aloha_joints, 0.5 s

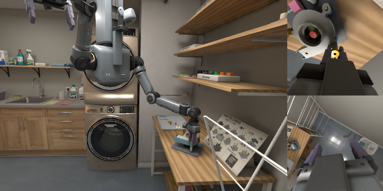R joints 152 -1 114 79 75 40 -165, 508 -500 1645, 43 0 -90, 0 -100 0, 94. L joints 29 4 7 58 -3 -87 62, 585 321 999, 0 1 -100, 92 -39 0, 25. Torso joints 779. Base. Camera 1054 -633 1515, -71 68 -19, 69 72 3
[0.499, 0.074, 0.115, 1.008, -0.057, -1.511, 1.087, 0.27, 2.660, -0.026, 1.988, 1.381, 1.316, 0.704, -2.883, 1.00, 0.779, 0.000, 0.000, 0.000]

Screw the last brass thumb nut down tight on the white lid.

[0.495, 0.073, 0.115, 1.032, -0.055, -1.531, 1.088, 0.42, 2.660, -0.025, 1.988, 1.381, 1.316, 0.704, -2.883, 1.00, 0.779, 0.000, 0.000, 0.000]
